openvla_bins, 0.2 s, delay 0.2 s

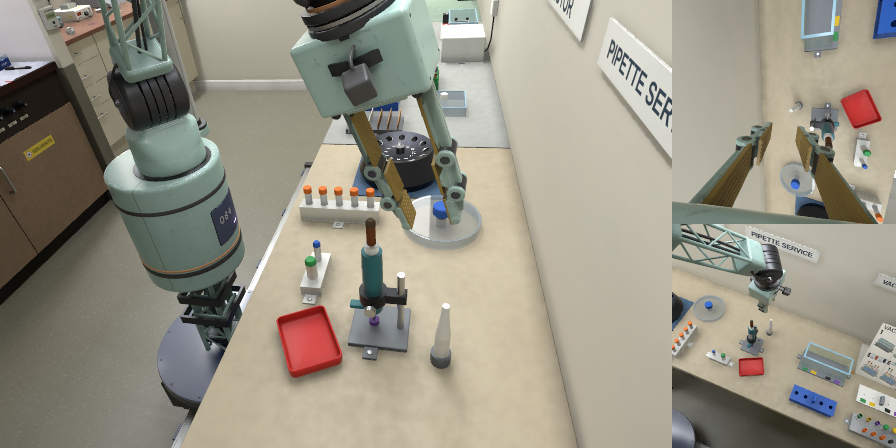R 114 -24 550, 41 72 56, -87 12 48, 48. Base. Camera 622, -8 -79 -61

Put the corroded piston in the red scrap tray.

118 123 131 142 152 138 70 128 128 128
